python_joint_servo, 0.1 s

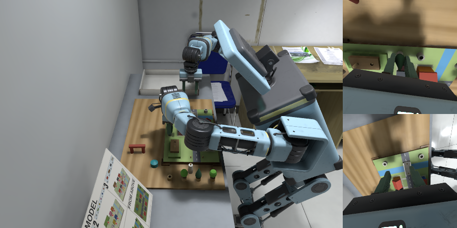R joints 144 56 -93 121 -72 96 -25, 426 -246 161, 0 0 -100, -100 0 0, 51. L joints 129 3 -95 77 98 -87 64, 524 -46 64, 0 0 -100, -17 -99 0, 25. Torso joints 335. Base. Camera 473 1008 952, 3 -80 -60, -100 -3 -1
right.servo_j([2.512, 0.976, -1.628, 2.105, -1.253, 1.681, -0.434])
right.gripper.move(0.051)
left.servo_j([2.247, 0.052, -1.660, 1.342, 1.704, -1.519, 1.111])
left.gripper.move(0.025)
torso.move(0.335)
base.move(0.000, 0.000, 0.000)

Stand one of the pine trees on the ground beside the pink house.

left.servo_j([2.247, 0.049, -1.660, 1.337, 1.704, -1.520, 1.109])
left.gripper.move(0.040)
